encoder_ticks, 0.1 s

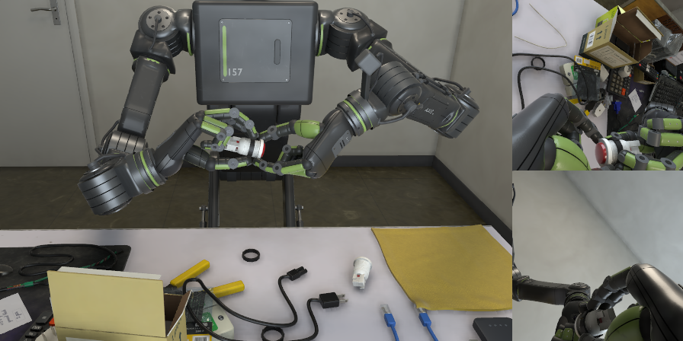R joints 41 13 -17 70 -47 84 86, 496 -25 241, 0 98 -22, -31 21 93, 26, tips 16 25 124, 23 66 125, 6 68 125, -10 40 60, -21 40 55. L joints 61 36 -51 96 97 -62 88, 499 1 235, -35 -92 -17, -72 14 68, 15, tips 15 -25 124, 15 -66 125, 7 -45 63, -10 -43 56, -22 -42 51. Torso joints 355. Camera 1144 -31 499, -91 3 -42, 3 100 1
2509,2192,1860,2840,1512,3007,3025,26,16,25,124,23,66,125,6,68,125,-10,40,60,-21,40,55,2739,2455,1465,3137,3149,1340,3051,15,15,-25,124,15,-66,125,7,-45,63,-10,-43,56,-22,-42,51,355

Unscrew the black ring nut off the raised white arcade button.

2512,2191,1858,2834,1514,3014,3023,11,16,35,122,23,60,124,6,62,123,-10,41,57,-21,40,53,2739,2456,1465,3138,3149,1338,3051,0,18,-49,117,19,-43,117,7,-45,62,-11,-43,56,-22,-42,51,355
